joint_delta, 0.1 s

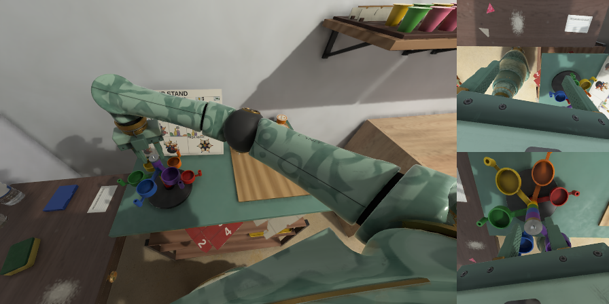R joints 82 -12 -68 55 110 -128 -73, 504 86 203, 0 -1 -100, 1 -100 1, 42. L joints 112 78 -83 116 -130 140 -131, 361 387 347, 0 0 -100, 89 -45 0, 110. Torso joints 382. Base. Camera 124 -28 577, 62 -24 -75, -36 -93 0

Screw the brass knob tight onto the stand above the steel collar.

R514504502507524484516500 B500500500
